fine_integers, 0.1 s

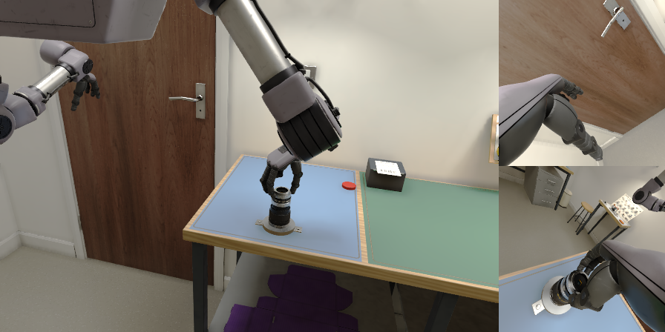R 248 -370 115, 0 0 -100, -56 83 0, 44, tips 15 15 124, 23 74 125, 5 74 125, -11 40 64, -27 38 58. L 419 354 252, 17 30 -94, -98 -2 -18, 96, tips 15 12 123, 26 -105 124, 5 -106 125, -16 -106 122, -40 -102 103. Base. Camera -575 -470 544, 89 21 -40, 25 -97 5
24823,-37013,11479,9136,-30050,66,4434,1497,1473,12439,2292,7408,12541,500,7406,12547,-1134,3996,6390,-2715,3795,5789,41902,35360,25206,-20255,19346,1234,9600,1502,1199,12308,2592,-10543,12444,500,-10619,12530,-1612,-10635,12168,-3972,-10202,10318,0,0,0

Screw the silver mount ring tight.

24820,-37013,11379,3642,-31189,63,2934,1496,2673,12339,2192,6608,12441,500,6606,12347,-1134,3997,6090,-2712,3793,5598,41893,35330,25199,-20257,19347,1233,9600,1499,1198,12309,2592,-10542,12444,500,-10619,12530,-1612,-10635,12168,-3972,-10202,10319,2,0,0
